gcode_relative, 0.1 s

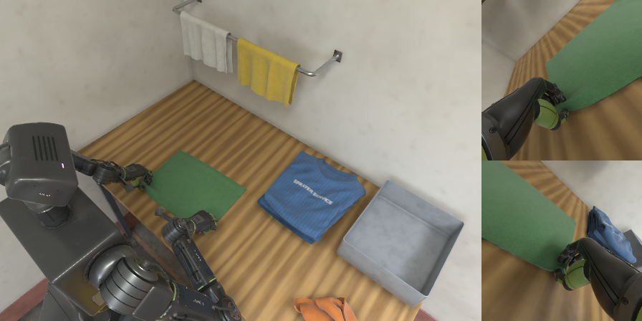R 363 -65 815, 9 2 -100, 99 5 9, 18, tips 16 36 121, 21 67 124, 4 71 124, -13 71 121, -28 73 110. L 343 260 814, 7 0 -100, -100 -6 -7, 16, tips 16 -37 120, 21 -66 123, 4 -70 124, -12 -71 121, -27 -73 110. Base. Camera 11 -575 1924, 48 43 -76, 67 -75 0

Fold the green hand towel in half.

T1 G91 G1 X0.7 Y0.0 Z-0.7 A0.0 B0.0 C0.0 S0.0
T1 M100 (thumb) -0.2 -2.5 1.9
T1 M100 (middle) 0.0 -1.8 -0.5
T1 M100 (ring) 0.0 -2.5 0.0
T1 M100 (little) 0.0 -2.5 0.0
T2 G91 G1 X0.3 Y0.1 Z-0.6 A0.0 B0.0 C0.0 S0.0
T2 M100 (thumb) 0.0 2.5 2.3
T2 M100 (middle) -0.8 2.0 0.2
T2 M100 (ring) 0.0 2.5 0.0
T2 M100 (little) 0.0 1.5 0.0
